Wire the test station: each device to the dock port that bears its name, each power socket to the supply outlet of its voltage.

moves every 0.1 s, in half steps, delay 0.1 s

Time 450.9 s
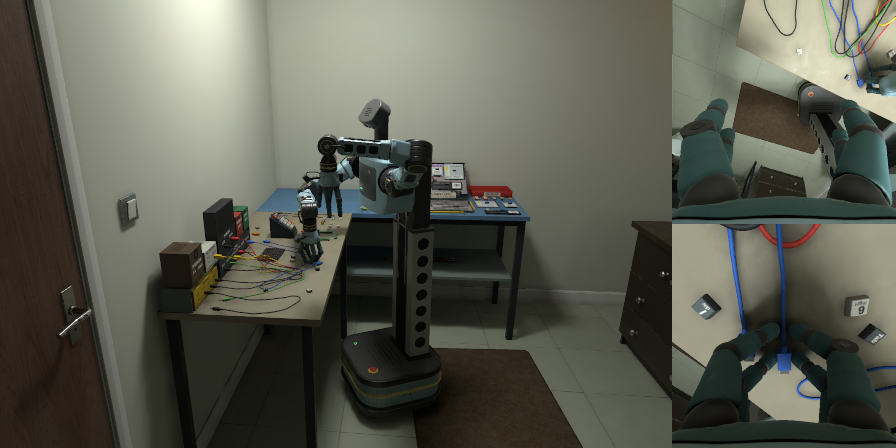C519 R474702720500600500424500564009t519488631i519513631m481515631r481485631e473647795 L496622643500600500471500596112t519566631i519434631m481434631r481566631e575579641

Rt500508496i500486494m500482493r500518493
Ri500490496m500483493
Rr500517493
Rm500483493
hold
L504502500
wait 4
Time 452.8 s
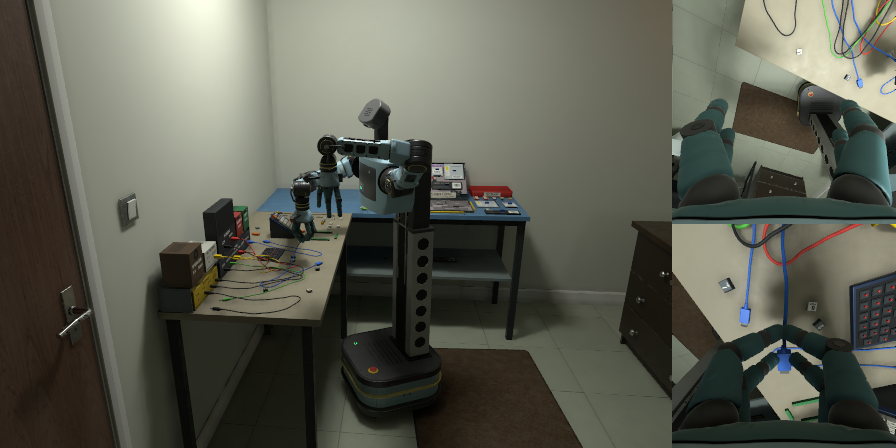C519 R465677723500600501408500540000t519494627i519504627m481513631r481487631e468635796 L495623643500600500471500596112t519566631i519434631m481434631r481566631e575579641

R407458540504402500500e484446528
R403478545504398500500e490466530
R403492548506396501500e494478532
R399502550504394502500e494484529
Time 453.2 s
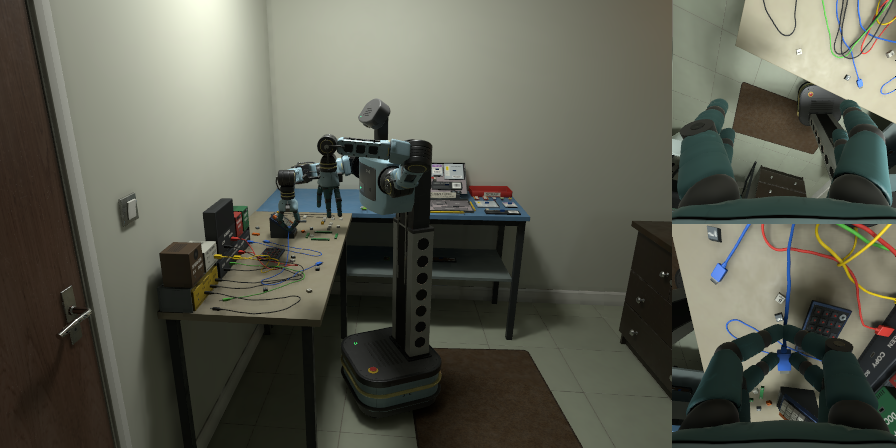C519 R451669729500600504400500492000t519494627i519504627m481513631r481487631e464624801 L495623643500600500471500596112t519566631i519434631m481434631r481566631e575579641

R399510553505394504500
R400526554503396505500
R402542555503400505500
R409568551502408503500
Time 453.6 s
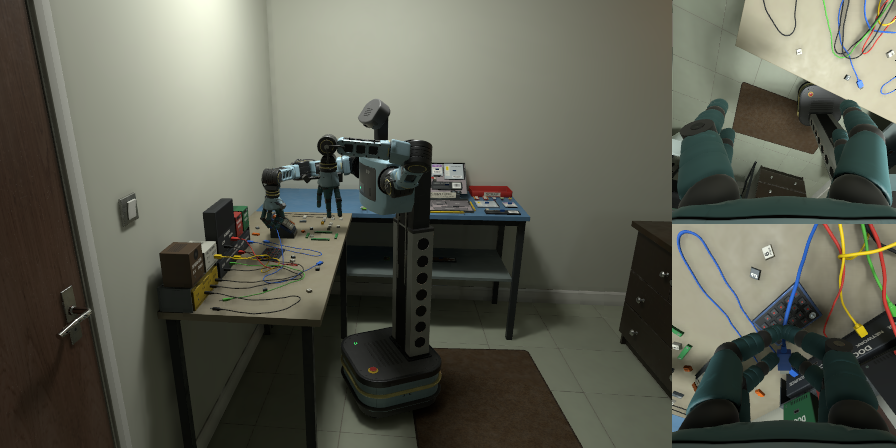C519 R431669739496600504429500430000t519494627i519504627m481513631r481487631e464622806 L495623643500600500471500596112t519566631i519434631m481434631r481566631e575579641

R419588547502418503500
R434604538502434503500
R451606530500450504500
R470592521500466504500
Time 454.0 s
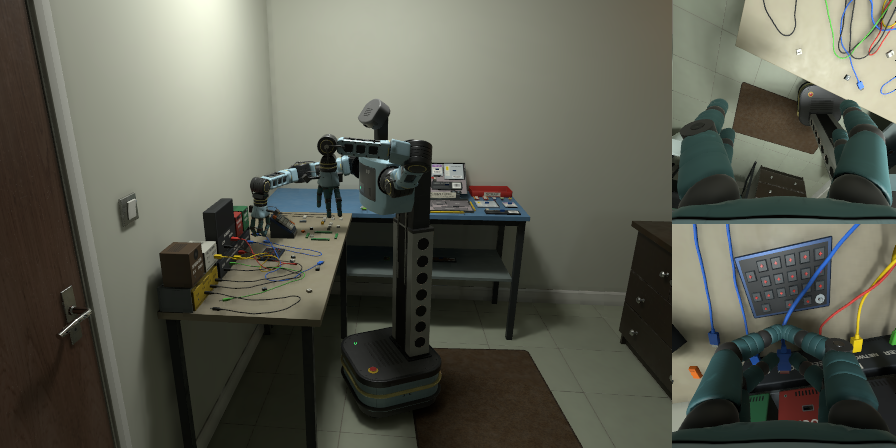C519 R416683747493600502471500404000t519494627i519504627m481513631r481487631e464626809 L495622643500600500471500596112t519566631i519434631m481434631r481566631e575579641

R482570513500478504500
R494542506499488503500
hold
hold
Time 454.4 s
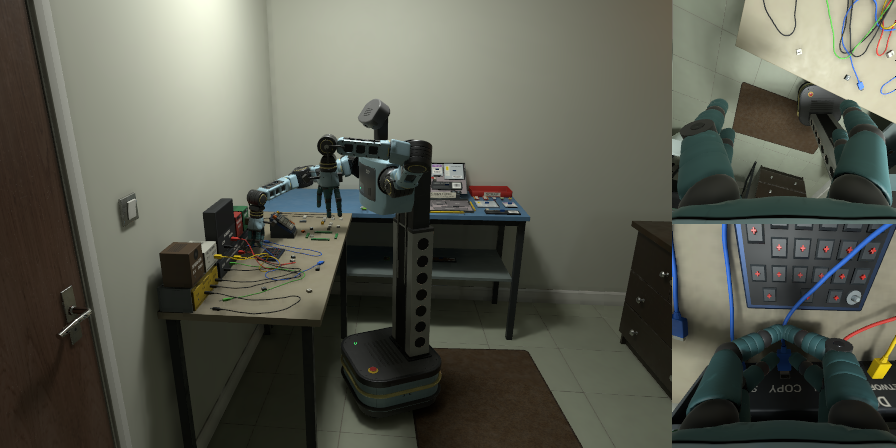C519 R410696750491600501487500401000t519494627i519504627m481513631r481487631e465631808 L495623643500600500471500596112t519566631i519434631m481434631r481566631e575579641

hold
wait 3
R504500500
R500500500503502501500
R497500499
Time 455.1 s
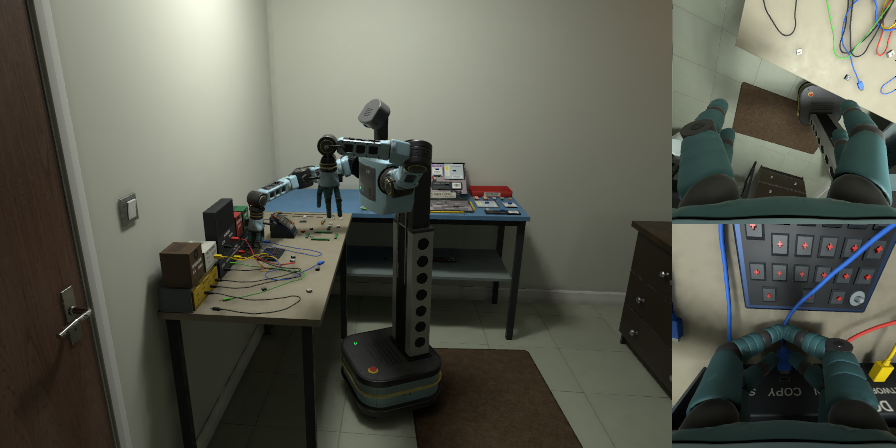C519 R410697750491600501487500401000t519494627i519504627m481513631r481487631e465632808 L495623643500600500471500596112t519566631i519434631m481434631r481566631e575579641

R496498500
R496498500
R497498502
R497500502
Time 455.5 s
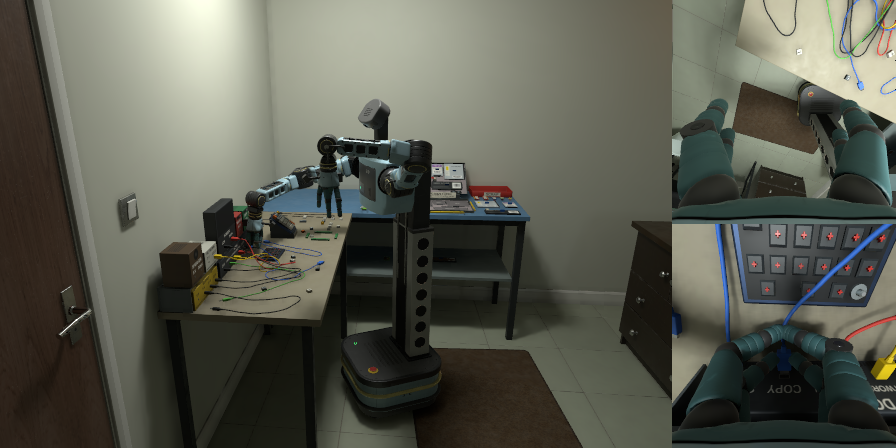C519 R409697750491600502487501401000t519494627i519504627m481513631r481487631e465632806 L495623643500600500471500596112t519566631i519434631m481434631r481566631e575579641

R497500502
R496500500499500503500
R494500501500500504500
R492502502500500507500
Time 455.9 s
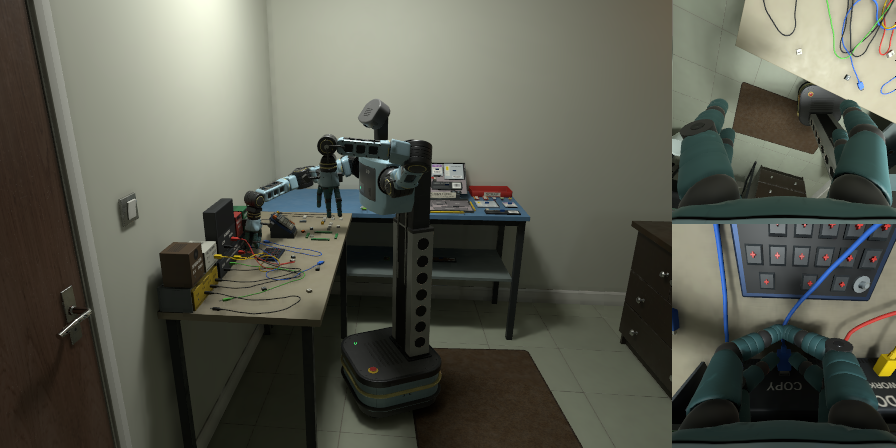C519 R407697750490600502487500401000t519494627i519504627m481513631r481487631e465631805 L495623643500600500471500596112t519566631i519434631m481434631r481566631e575579641

R492502502501500509500
R490504504501500509500
R486504504501500509500
R483504503
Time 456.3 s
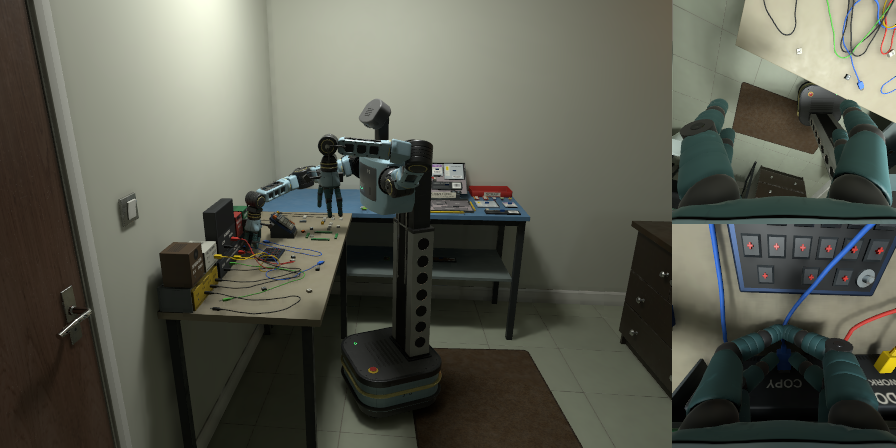C519 R406697750486599502487500401000t519494627i519504627m481513631r481487631e465632805 L496622643500600500471500596112t519566631i519434631m481434631r481566631e575579641

R482502504
R478502506
R480502505
hold
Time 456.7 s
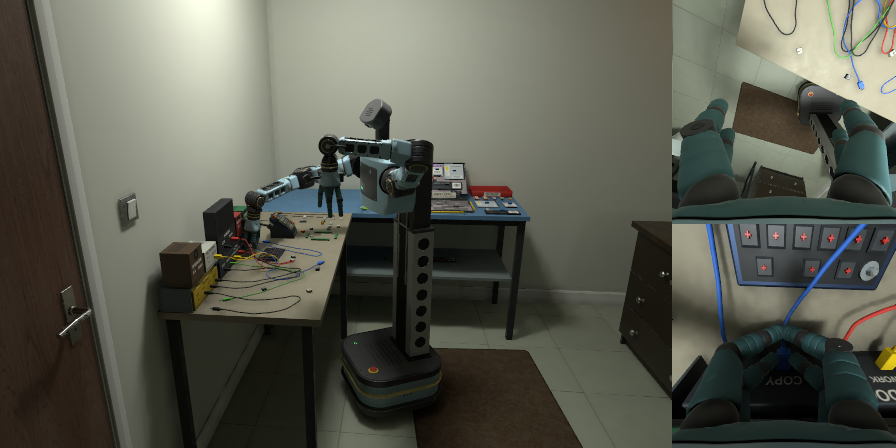C519 R405697750485599502487500401000t519494627i519504627m481513631r481487631e465632804 L496622643500600500471500596112t519566631i519434631m481434631r481566631e574579642

hold
hold
hold
hold
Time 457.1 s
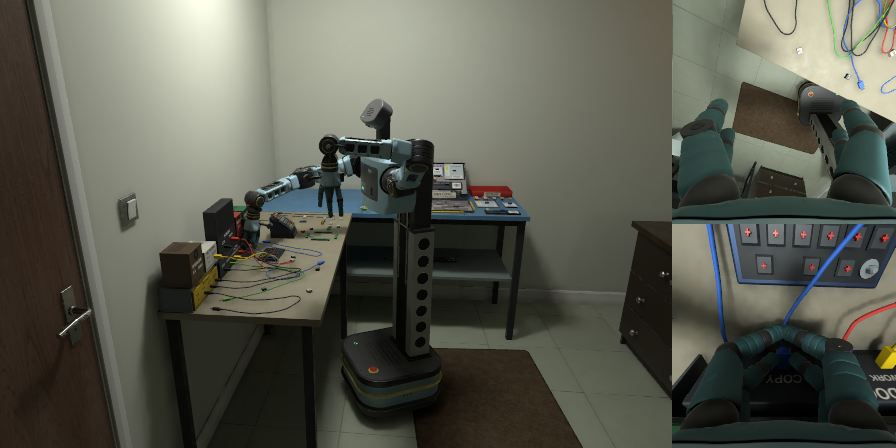C519 R404697750485599502487500401000t519495627i519504627m481513630r481487631e465632804 L497622643500600500471500596112t519566631i519434631m481434631r481566631e574579642

R486506504
R501502502t499521487i500469475m500458468r500543467
R516500500500500500500t499507496i500486491m500475486r500526486
R519500500t499492502i500507502m500498498r500503498 L499504498
Rt500488504i500514504m500505500r500495500
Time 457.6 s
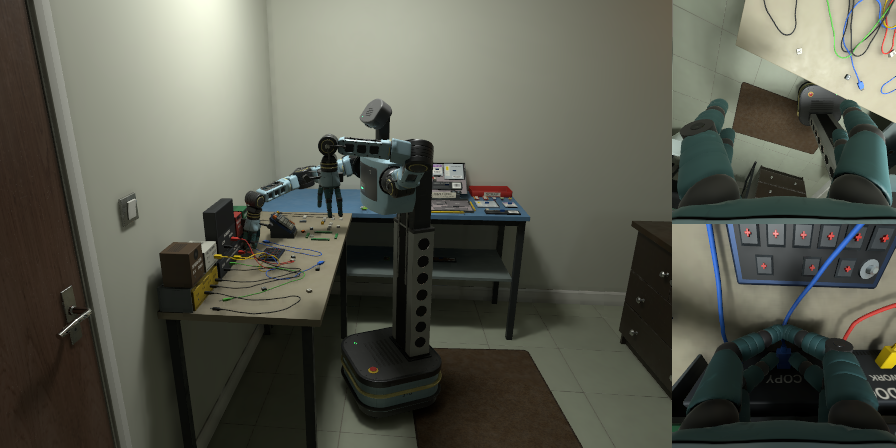C519 R405697750485599502487500401000t519494627i519504627m481513631r481487631e465632805 L496623643500600500471500596112t519566631i519434631m481434631r481566631e574579642

Rt500488503i500516504m500505500r500495500
R513498499t500494502i500515504m500504501
Ri500507502
R506498499t500497500i500503500m500503500r500497500
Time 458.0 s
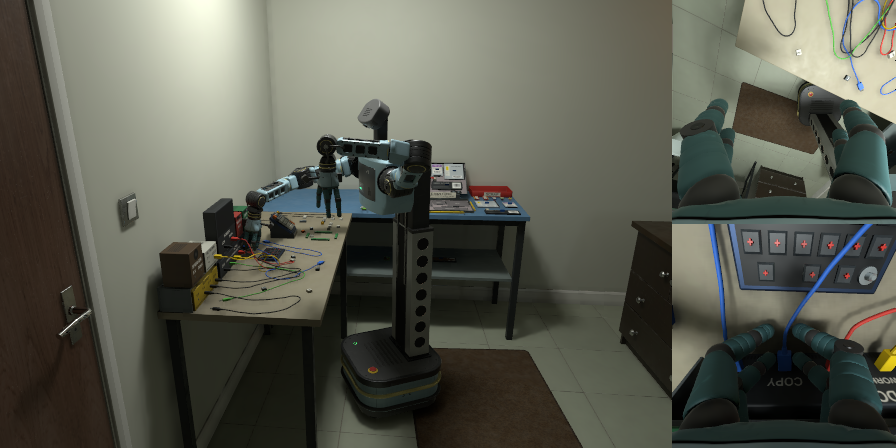C519 R406697750485599502487500401020t518482631i519518631m481518631r481482631e465632807 L495623643500600500471500596112t519566631i519434631m481434631r481566631e575579641

R510482501i500500499m500502500r500498500
R518464506500502500500t500498500
R527456521501508497500
R535458542499516494500
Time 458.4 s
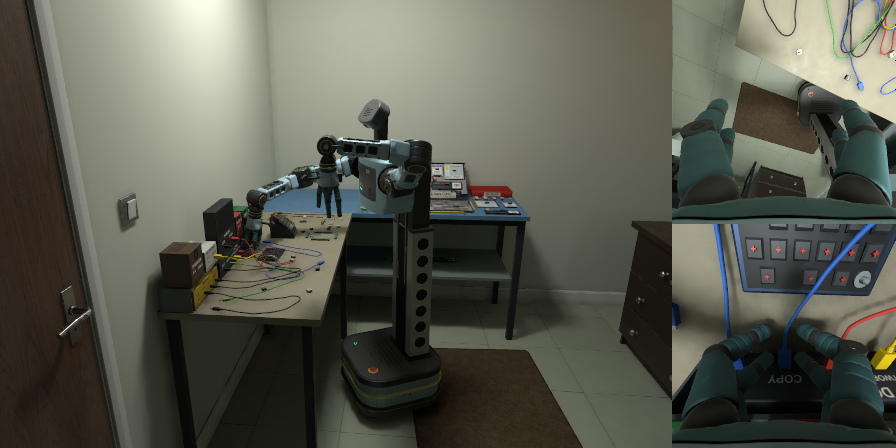C519 R407694750485599502486500401025t518479631i519521631m481520631r481480631e465631808 L495623643500600500471500596112t519566631i519434631m481434631r481566631e575579641

R542464568497528488500e501490567
R547466588496536486500e507492585
R548468602497540483500e515492594
R551470602494540483500e520492593
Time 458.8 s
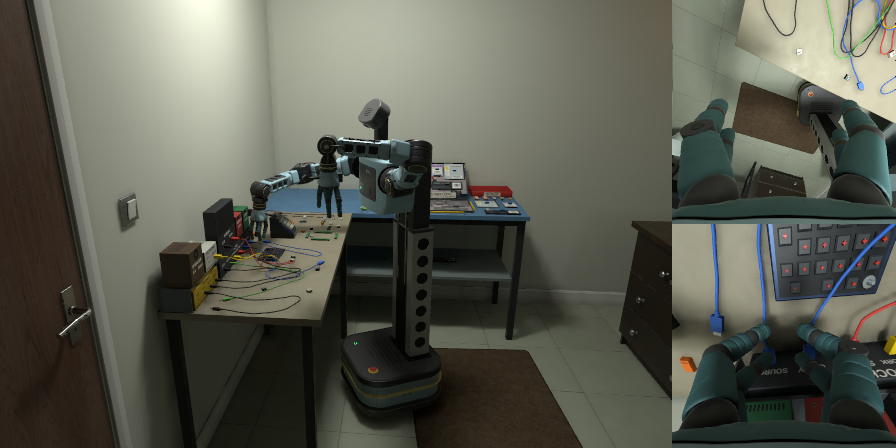C519 R413687760490599502473500404025t518479631i519521631m481520631r481480631e465629821 L495623643500600500471500596112t519566631i519434631m481434631r481566631e575579641

R546474591495536484500
R539482575496530486500
R527508552496520490500
R517532532499512494500
